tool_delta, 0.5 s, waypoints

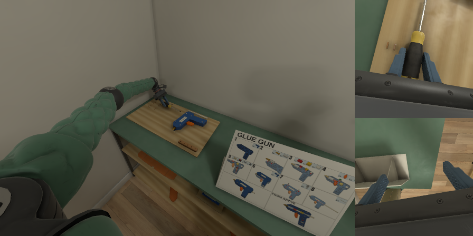R 723 312 271, 0 100 0, 94 0 -34, 110. L -98 642 932, 51 79 -34, -55 0 -83, 33. Base. Head 20 40. Camera 1480, 0 65 76, 100 0 0

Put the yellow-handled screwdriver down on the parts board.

R500500500500500500500 L493501508500500500486 B500500501 E497500
